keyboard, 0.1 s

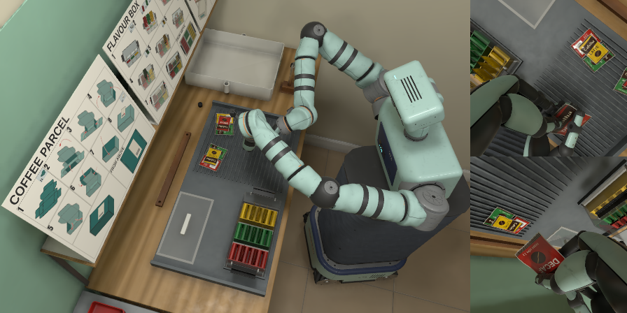R 77 1126 790, -95 9 29, -12 76 -64, 0, tips 12 33 104, 14 43 105, 4 44 105. L 88 1108 763, 25 61 75, 21 -79 58, 0, tips 12 -33 104, 17 -44 106, 4 -44 105. Base. Camera 1343, 2 85 52, 100 -2 0

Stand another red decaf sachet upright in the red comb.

R> w1 L> w1 B 10 -14 2.5
